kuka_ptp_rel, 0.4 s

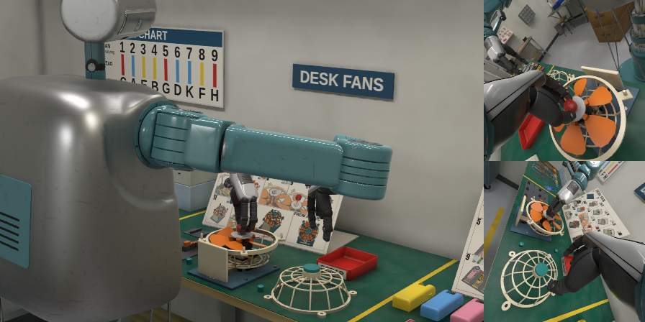R joints 83 65 -87 108 93 -48 -18, 471 -237 968, 0 0 -100, 54 84 0, 44, tips 15 6 124, 16 87 125, 6 44 74. L joints 83 14 -92 63 117 -66 -75, 490 5 912, 0 0 -100, 41 91 0, 17, tips 15 -26 124, 25 -61 126, 6 -57 125. Torso joints 332. Base. Camera -754 -1112 1478, 72 65 -23, 67 -74 1

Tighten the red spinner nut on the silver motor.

R: PTP_REL {A1 0.02, A2 -0.05, A3 -0.01, A4 -0.01, A5 -0.04, A6 -0.02, A7 0.06}
R: GRIP(44.6)
L: PTP_REL {A1 0.60, A2 -6.83, A3 -0.59, A4 -11.79, A5 2.89, A6 -11.01, A7 -15.94}
L: GRIP(1.8)
L: SET_thumb({thumb_x 0.2, thumb_y 7.0, thumb_z 3.6})
L: SET_index({index_x 0.2, index_y -2.9, index_z 1.9})
L: SET_middle({middle_x 1.1, middle_y -3.6, middle_z 2.2})
